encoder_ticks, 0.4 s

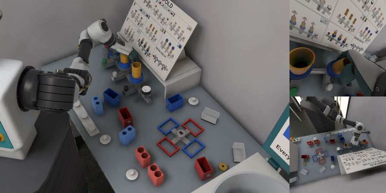R joints 44 -10 46 -44 -85 82, 609 -230 114, -1 0 -100, 28 -96 0, 58, tips 16 10 124, 21 84 125, 4 82 125, -13 76 121, -28 79 109. Torso joints 424. Base. Camera -555 -525 1186, 66 11 -74, 17 -99 0
2550,1933,2573,1548,1081,2979,58,16,10,124,21,84,125,4,82,125,-13,76,121,-28,79,109,424,0,0,2048

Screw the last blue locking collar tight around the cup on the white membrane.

2416,1981,2853,1779,1234,2399,65,15,6,124,21,86,125,5,87,125,-13,86,121,-28,89,109,424,0,0,2048
